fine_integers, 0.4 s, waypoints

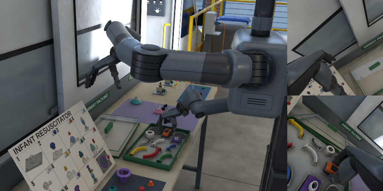R 381 -248 885, 5 -1 -100, 98 -18 6, 28, tips 16 21 124, 25 65 126, 6 66 124, -14 43 56. L 606 -8 1181, 0 0 -100, -100 0 0, 96, tips 17 13 122, 29 -106 123, 6 -107 125, -18 -107 121. Camera 185 1162 1624, 20 -91 -37, -97 -23 3
38076,-24796,88463,23806,19784,509,2817,1637,2103,12393,2513,6514,12557,560,6625,12448,-1359,4314,5600,60636,-783,118108,22212,-22213,-5,9600,1686,1263,12196,2906,-10597,12349,560,-10689,12459,-1799,-10703,12099

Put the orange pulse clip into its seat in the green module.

38086,-24784,88821,23800,19786,508,4222,1632,1545,12391,2626,7548,12500,560,7339,12439,-1359,4064,6100,60639,-781,118108,22207,-22219,-5,9600,1684,1263,12196,2906,-10597,12349,560,-10689,12459,-1799,-10703,12099
